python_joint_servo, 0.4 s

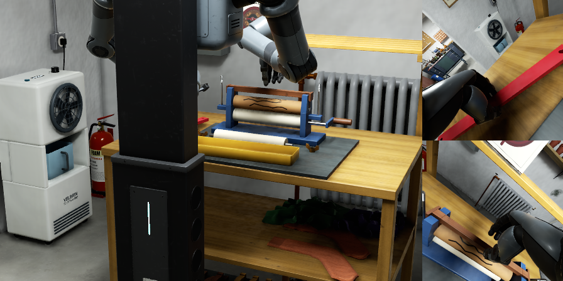R joints 32 13 -39 84 2 -74 50, 640 -41 216, 0 0 -100, 100 -4 0, 30, tips 17 23 124, 26 70 124, 6 70 125, -15 71 121. L joints 31 38 -69 76 18 -83 132, 538 291 33, 0 1 -100, -28 -96 -1, 24, tips 17 -27 123, 25 -67 124, 6 -67 124, -14 -67 121. Torso joints 843. Base. Camera -1504 -742 673, 88 38 -29, 39 -92 0
right.servo_j([0.557, 0.220, -0.689, 1.461, 0.043, -1.292, 0.877])
right.gripper.move(0.030)
right.move_thumb(0.017, 0.023, 0.124)
right.move_index(0.026, 0.070, 0.124)
right.move_middle(0.006, 0.070, 0.125)
right.move_ring(-0.015, 0.071, 0.121)
left.servo_j([0.540, 0.663, -1.204, 1.325, 0.321, -1.447, 2.309])
left.gripper.move(0.024)
left.move_thumb(0.017, -0.027, 0.123)
left.move_index(0.025, -0.067, 0.124)
left.move_middle(0.006, -0.067, 0.124)
left.move_ring(-0.014, -0.067, 0.121)
torso.move(0.843)
base.move(0.000, 0.000, 0.000)

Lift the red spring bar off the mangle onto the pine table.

right.servo_j([0.535, 0.217, -0.703, 1.422, 0.024, -1.238, 0.890])
right.move_thumb(0.016, 0.024, 0.123)
right.move_index(0.026, 0.071, 0.125)
right.move_middle(0.006, 0.071, 0.125)
left.servo_j([0.539, 0.631, -1.216, 1.262, 0.312, -1.412, 2.312])
left.gripper.move(0.009)
left.move_thumb(0.017, -0.040, 0.119)
left.move_index(0.025, -0.059, 0.122)
left.move_middle(0.006, -0.063, 0.123)
left.move_ring(-0.014, -0.065, 0.120)
